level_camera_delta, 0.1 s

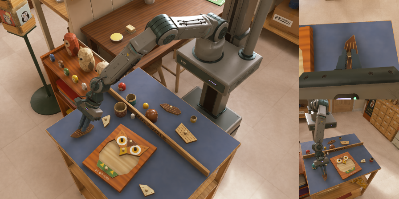R -297 1102 722, -41 79 -46, -74 1 67, 11. Camera 1144, 0 78 63, 100 -1 0

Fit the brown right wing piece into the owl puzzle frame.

R516467488500497500489
